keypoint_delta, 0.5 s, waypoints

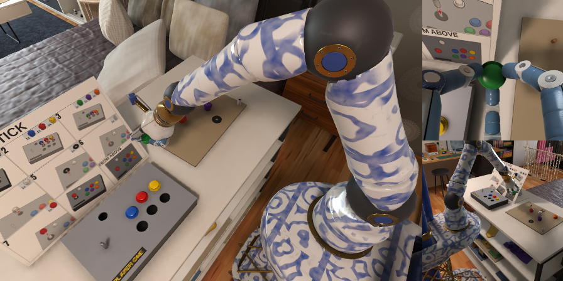R -178 565 454, -49 84 25, 77 28 57, 25, tips 0 -22 146, 18 10 146, -17 10 145. Base. Camera 1505, 2 79 62, 100 -3 0

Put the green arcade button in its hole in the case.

R523494341509506478478497470t500502499i497499499m503498499 B500500500
